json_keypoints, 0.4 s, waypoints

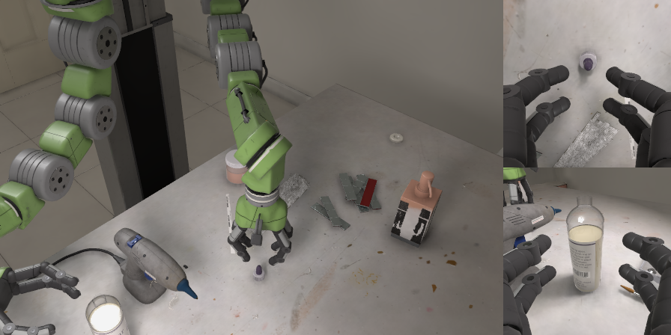R 479 -537 124, 78 60 -17, 61 -79 0, 69, tips 18 -42 146, 18 43 147, -18 42 147, -18 -43 147. L 592 -188 65, 0 0 -100, -81 -58 0, 35, tips 18 26 146, 18 -26 146, -18 -26 147, -18 26 146. Camera 989 -619 782, -53 54 -65, 71 70 0
{"right": {"points": [385.1, -608.6, 144.3, 451.7, -501.1, 124.0, 506.1, -571.9, 123.9], "thumb": [18.4, -42.5, 146.5], "index": [18.4, 42.8, 146.6], "middle": [-18.4, 42.5, 146.8], "ring": [-18.4, -42.9, 146.7]}, "left": {"points": [592.6, -187.7, 184.9, 569.7, -203.7, 65.0, 614.7, -171.4, 64.8], "thumb": [18.3, 25.6, 146.2], "index": [18.4, -25.6, 146.2], "middle": [-18.4, -25.8, 146.7], "ring": [-18.4, 25.8, 146.1]}}

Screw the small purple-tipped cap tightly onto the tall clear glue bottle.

{"right": {"points": [433.4, -569.2, 121.2, 499.8, -461.8, 99.9, 554.3, -532.8, 99.7], "thumb": [18.4, -42.6, 146.5], "index": [18.4, 43.1, 146.9], "middle": [-18.4, 42.8, 146.8], "ring": [-18.4, -43.6, 146.9]}, "left": {"points": [590.0, -185.2, 134.0, 567.5, -201.9, 14.0, 612.8, -169.4, 13.9], "thumb": [18.3, 25.9, 146.3], "index": [18.4, -25.9, 146.3], "middle": [-18.4, -25.8, 146.0], "ring": [-18.4, 26.1, 146.2]}}
